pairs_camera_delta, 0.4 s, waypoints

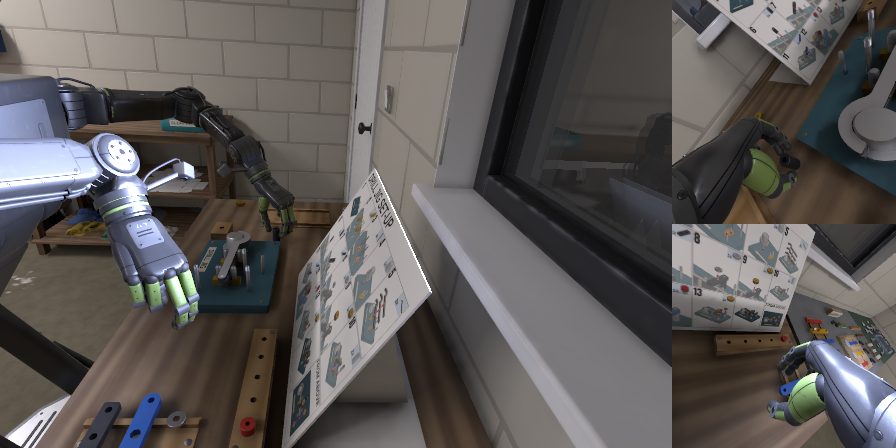R -241 122 539, -6 90 42, 75 32 -58, 47, tips 15 16 124, 24 78 125, 6 78 126, -10 40 66, -22 39 59. L -161 16 986, -6 90 42, -89 -24 39, 31, tips 15 -24 124, 24 -70 125, 7 -70 125, -10 -40 66, -22 -39 59. Base. Camera 478, 6 -90 -43

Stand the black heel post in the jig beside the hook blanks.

R: position x=+0 y=+0 z=+0 thumb thumb_x=+0 thumb_y=-1 thumb_z=+0 index index_x=+0 index_y=+0 index_z=+0 middle middle_x=+0 middle_y=+0 middle_z=+0 ring ring_x=+0 ring_y=+0 ring_z=+0 little little_x=+1 little_y=+0 little_z=-1 | L: position x=+0 y=+0 z=+0 grip=-13 thumb thumb_x=+0 thumb_y=-6 thumb_z=+0 index index_x=+0 index_y=+9 index_z=+0 middle middle_x=+0 middle_y=+9 middle_z=+0 ring ring_x=+0 ring_y=+0 ring_z=+0 little little_x=+0 little_y=+0 little_z=+0 | base forward=+0 left=+0 turn_left=+0.0
